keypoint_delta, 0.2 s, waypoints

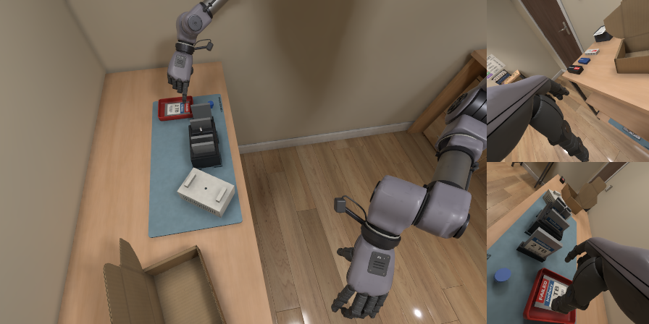R -222 638 706, -22 98 -1, -10 -4 -99, 50, tips 15 2 125, 24 91 126, 5 44 71, -11 41 63, -27 39 56. L 213 587 62, -9 99 -5, 23 7 97, 96, tips 15 12 123, 26 -105 124, 5 -106 125, -16 -106 122, -40 -102 103. Base. Camera 749, 0 85 53, 100 0 0

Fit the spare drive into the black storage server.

R490484478558498524522512523t500500500i500500500m500500502r500500502l500500502 L500500500 B500500500
